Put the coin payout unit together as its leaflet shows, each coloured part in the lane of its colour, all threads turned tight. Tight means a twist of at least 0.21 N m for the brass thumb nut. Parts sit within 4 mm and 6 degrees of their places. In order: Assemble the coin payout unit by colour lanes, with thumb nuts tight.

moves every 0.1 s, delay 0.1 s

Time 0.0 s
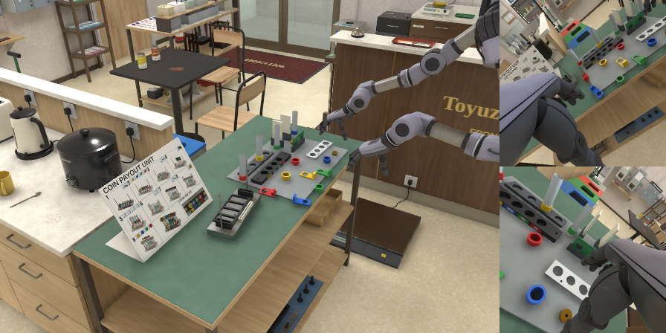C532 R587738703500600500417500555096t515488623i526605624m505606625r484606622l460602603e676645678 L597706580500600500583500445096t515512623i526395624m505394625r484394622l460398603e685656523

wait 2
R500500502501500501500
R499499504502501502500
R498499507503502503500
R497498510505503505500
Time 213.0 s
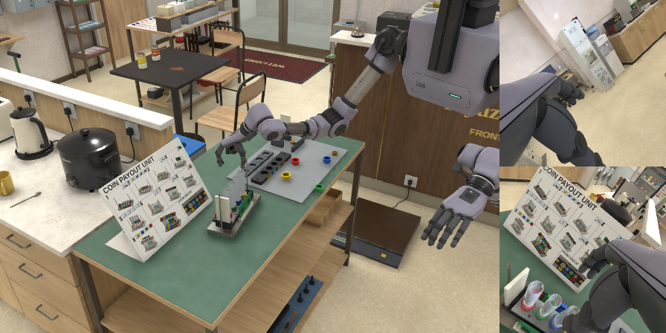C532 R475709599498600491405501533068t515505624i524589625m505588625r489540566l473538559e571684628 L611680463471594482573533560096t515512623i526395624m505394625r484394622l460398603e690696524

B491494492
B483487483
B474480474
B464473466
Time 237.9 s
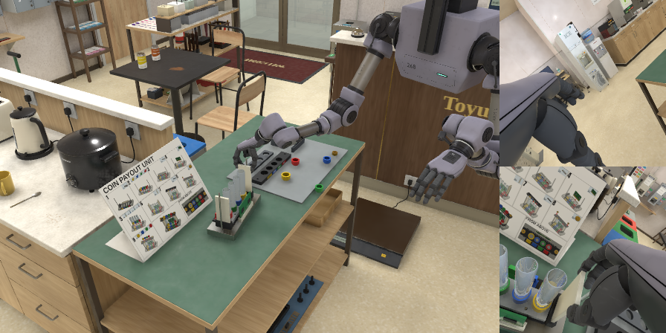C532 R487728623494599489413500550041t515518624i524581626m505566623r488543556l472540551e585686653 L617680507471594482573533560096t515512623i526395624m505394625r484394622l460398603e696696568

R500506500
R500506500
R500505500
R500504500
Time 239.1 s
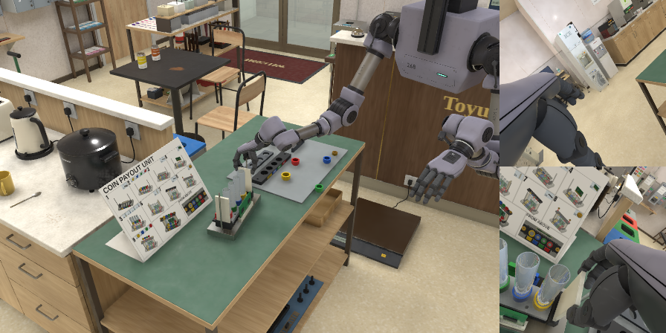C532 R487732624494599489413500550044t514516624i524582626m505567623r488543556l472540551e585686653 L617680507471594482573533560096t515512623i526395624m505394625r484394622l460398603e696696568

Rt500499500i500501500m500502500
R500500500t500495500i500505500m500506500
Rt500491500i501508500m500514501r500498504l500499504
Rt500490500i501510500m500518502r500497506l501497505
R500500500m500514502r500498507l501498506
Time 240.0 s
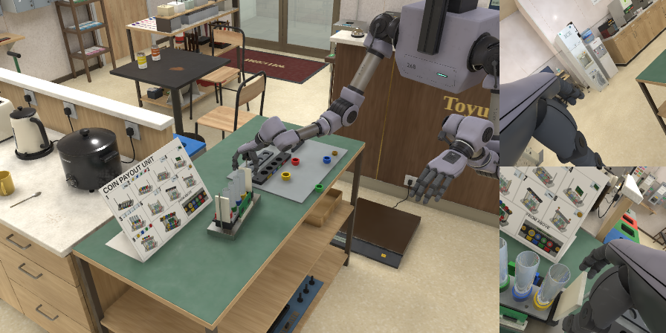C532 R487732624494599489413500550072t515505624i525593626m505589626r489540565l473538559e586686653 L617680507471594482573533560096t515512623i526395624m505394625r484394622l460398603e696696568

Ri500497500
Ri500497500
R500493500
R500481500
R504477508
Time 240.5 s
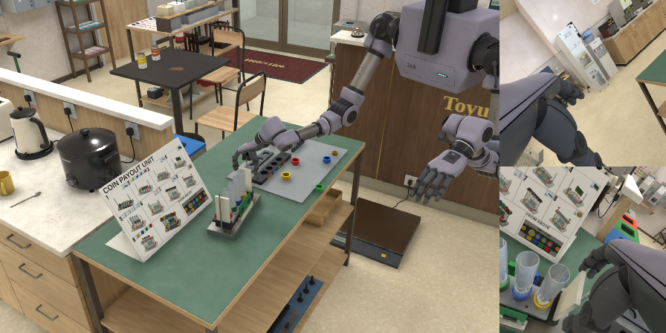C532 R488731624494599489413500550070t515504624i524589626m505589626r489540566l473538559e586686653 L617680507471594482573533560096t515512623i526395624m505394625r484394622l460398603e696696568

R510484523501501499500
R517499537502501498500
R521511543503501498500
R522517545503501498500
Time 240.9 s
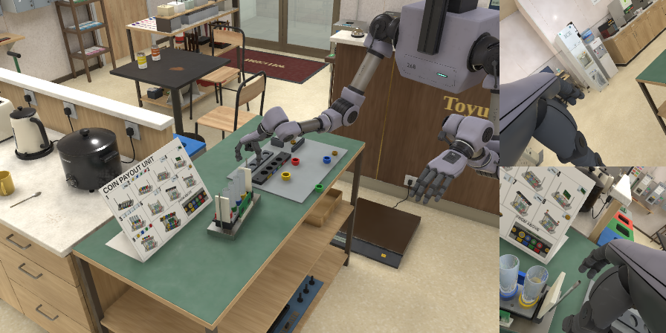C532 R491725632495599490414500551070t515504624i524589626m505589626r489540566l473538559e588689660 L617680507471594483573533560096t515512623i526395624m505394625r484394622l460398603e696696568

R522519546502501498500
R522519546502501498500
R522519545503501498500
R522520545
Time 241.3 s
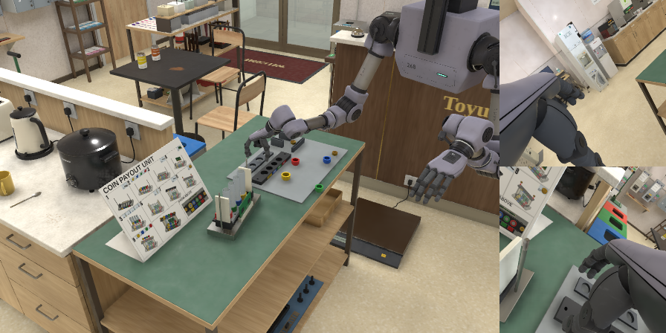C532 R501732651497600494415501552070t515504624i524589626m505589626r489540566l473538559e596693678 L617680507471594483573533560096t515512623i526395624m505394625r484394622l460398603e696696568

R522519546502501499500
R522519546503501498500
R521518544503501498500
R518519539502501499500
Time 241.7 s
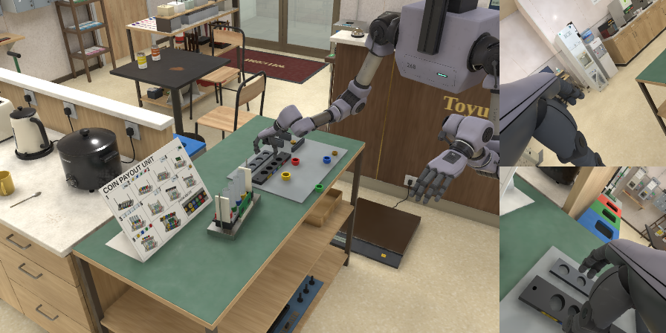C532 R509739667498600497415500553070t515504624i524589626m505589626r489540566l473538559e604693696 L617680507471594483573533560096t515512623i526395624m505394625r484394622l460398603e696696568

R515521532501501499500
R509519518501501499500
R504515507
R501510501
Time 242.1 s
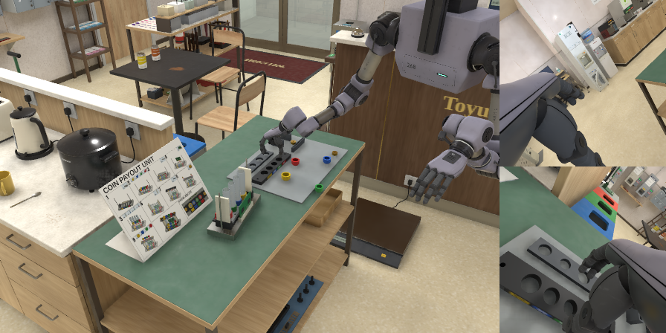C532 R516748683501600500416501554070t515504624i524589626m505589626r489540566l473538559e609690708 L617680507471594483573533560096t515512623i526395624m505394625r484394622l460398603e696696568

hold
R500501500
hold
hold
R499508499
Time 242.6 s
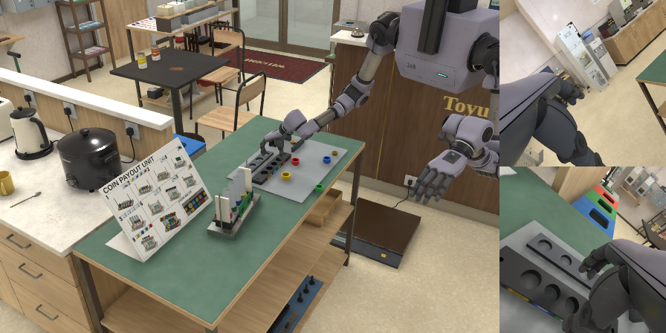C532 R517751683501600500416501554070t515504624i524589626m505589626r489540566l473538559e610690707 L617680507471594482573533560096t515512623i526395624m505394625r484394622l460398603e696696568

R498517497500500501500
R499524496
R499526498
R500524500
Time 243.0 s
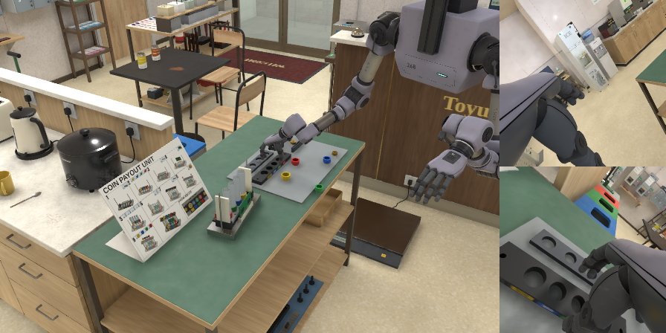C532 R516756682500600500416500554070t515504624i524589626m505589626r489540566l473538559e610692703 L617680507471594482573533560096t515512623i526395624m505394625r484394622l460398603e696696568

R499519500
R500513499
R500508500
R500503500
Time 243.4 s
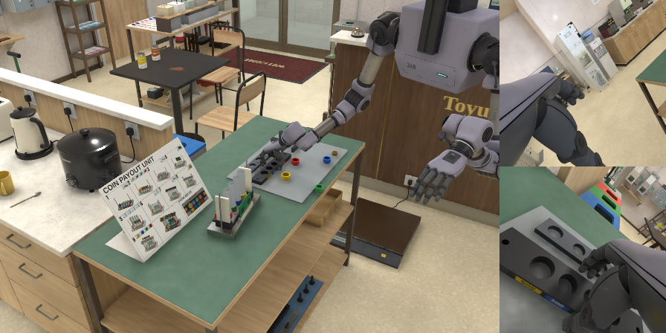C532 R516764682500600500416500554070t515504624i524589626m505589626r489540566l473538559e609693699 L617680507471594482573533560096t515512623i526395624m505394625r484394622l460398603e696696568

R500501500
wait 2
Rt500503500m500498500
Rt500506500i500496500m500495500
Rt500509500i499493500m500492500
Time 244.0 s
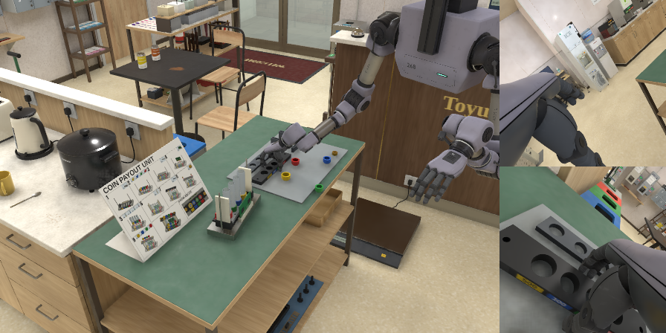C532 R516766682500600500416500554069t515505624i524589626m505589626r489540566l473538559e609693699 L617680507471594482573533560096t515512623i526395624m505394625r484394622l460398603e696696568

Rt500510500i499490500m500490500
Rt500511500i499490500m500489500
Rt500504500m500499500
Rt501511499i500497499m500495498r500500499l500500499
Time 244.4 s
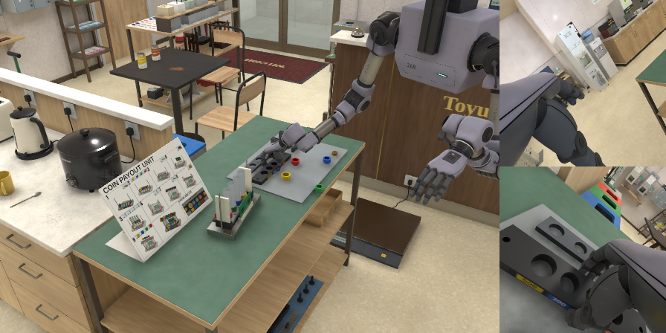C532 R516766682500600500416500554052t515514624i524581626m505580626r489540566l473538559e609693699 L617680507471594482573533560096t515512623i526395624m505394625r484394622l460398603e696696568

Rt502524495i499491498m500489496r500500497l500500498
R500498500t503534491i499485497m500483495l500500497
R500486500t503532492r500500497
R499471500500499500500t503534491i499482497m500480495r500500497l500500498
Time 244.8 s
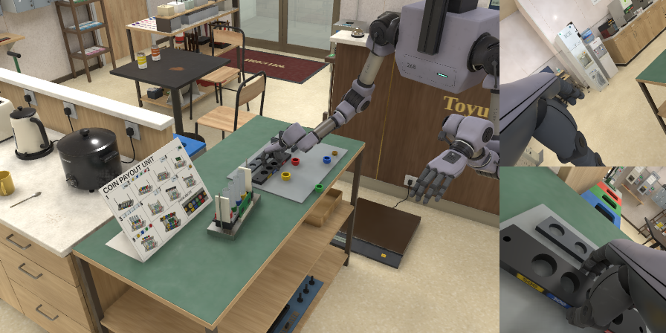C532 R516765682500600500416500554048t515516624i523580625m505580625r489540563l473538557e610693699 L617680507471594482573533560096t515512623i526395624m505394625r484394622l460398603e696696568

R498456500500497500500l500500498
R499447499500495500500t503534490m500481495r500500497l500500498
R498444498500491500500
R497444496500487500500r500501497l500501498
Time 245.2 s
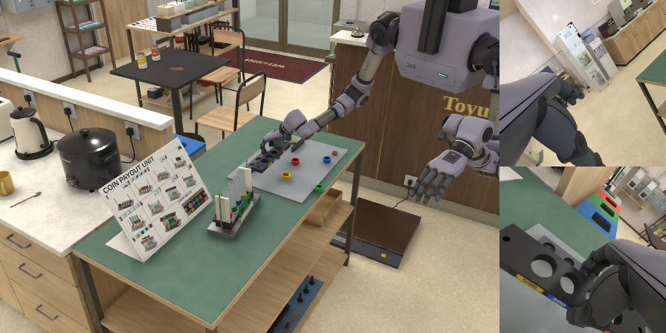C532 R516747681499600500414500550048t514516624i523579625m505579625r489540560l473538554e610690707 L617680507471594482573533560096t515512623i526395624m505394625r484394622l460398603e696696568

R496455495500483499500
R496467495500481499500
R496477494500480500500r500501499l500501498
R496483494500479500500
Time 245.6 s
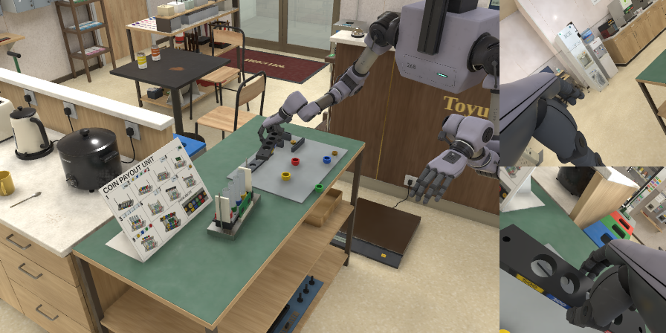C532 R515732680500600500405500532048t514516624i523579625m505579625r488541557l473539553e606683720 L617680507471594483573533560096t515512623i526395624m505394625r484394622l460398603e696696568

R496487494500479500500t504533491i499484497m500482495r500501499l500501499
R495487495500480500500
R495488495499480500500
R495488494499480500500t503532491m500483495l500501500
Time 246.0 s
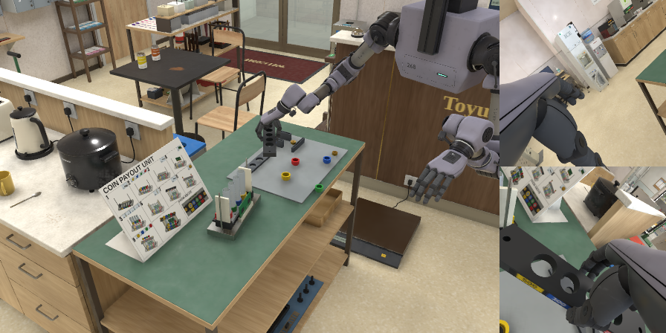C532 R513725677500600501400500500048t515516624i523579625m505579625r488542556l472540551e601674730 L617680507471594483573533560096t515512623i526395624m505394625r484394622l460398603e696696568

R496488494500480500500
R496488494500480500500
R496487494500480500500
R495487495500480500500
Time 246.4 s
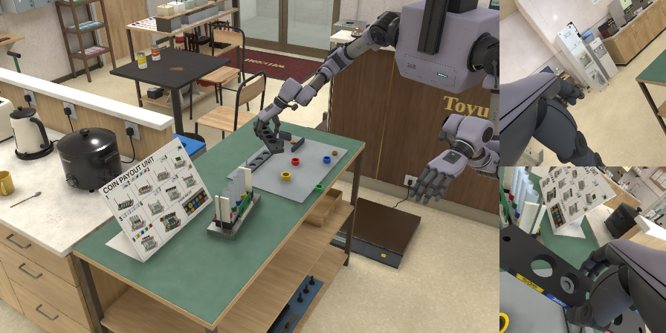C532 R511721675499600500403500474048t515516624i523579625m505579625r488542556l472541551e594662738 L617680507471594482573533560096t515512623i526395624m505394625r484394622l460398603e696696568

R495487495499480499500
R495488495499480499500
R495488494500480500500
R496488494500480500500
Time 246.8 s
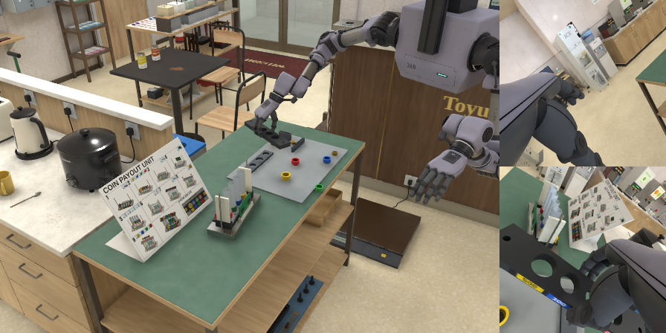C532 R509716673500600500417500444048t515516624i523579625m505579625r488542556l472541551e584645744 L617680507471594483573533560096t515512623i526395624m505394625r484394622l460398603e696696568

R496488494500480500500
R495488495500480500500e471452493
R495489493499480499500e479470492
R496488494500480499500e484477491
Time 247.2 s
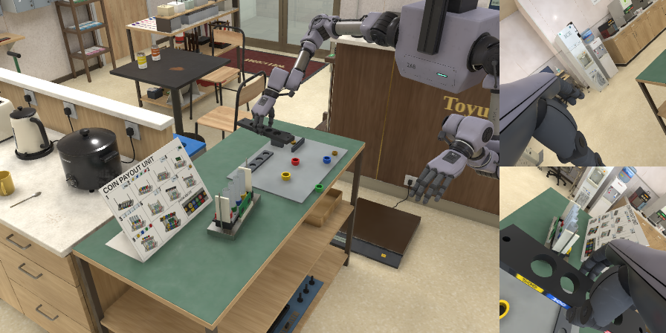C532 R508711670500600500436500424048t515516624i523579625m505579625r488542556l472541551e573627743 L617680507471594482573533560096t515512623i526395624m505394625r484394622l460398603e696696568

R495488496500483500500
R495490499501487501500e499504499
R497493497500488500500e511533503
R500493493499486499500
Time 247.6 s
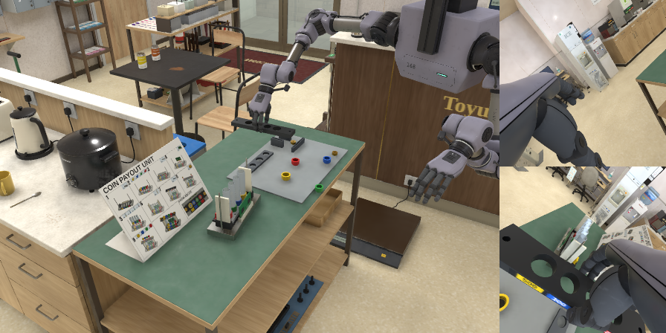C532 R506707669499600500454500411048t515516624i523579625m505579625r488542556l472541551e569620741 L617680507471594482573534560096t515512623i526395624m505394625r484394622l460398603e696696568

R497490494500483500500
R495488495500480500500
R497488494500480500500
R497489494500481500500
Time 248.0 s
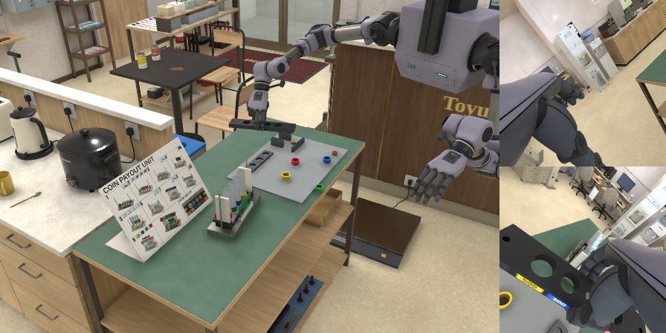C532 R505703666500600500478500402048t515516624i523579625m505579625r488542556l472541551e571636739 L617680507471594482573533560096t515512623i526395624m505394625r484394622l460398603e696696568

R497491496500485500500
R498494497500489500500
hold
R499499500
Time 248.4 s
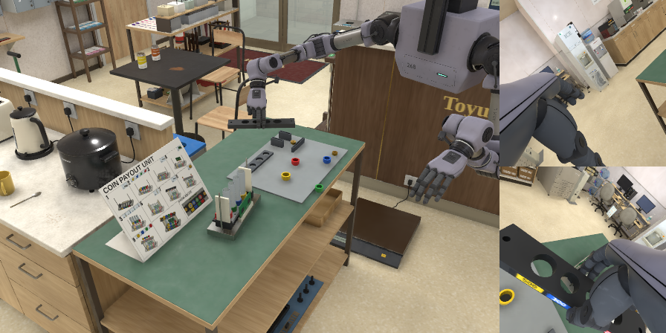C532 R504700664500600499497499400048t515516624i523579625m505579625r488542556l472541551e570645733 L617680507471594482573533560096t515512623i526395624m505394625r484394622l460398603e696696568

hold
hold
B500498504
B501491515
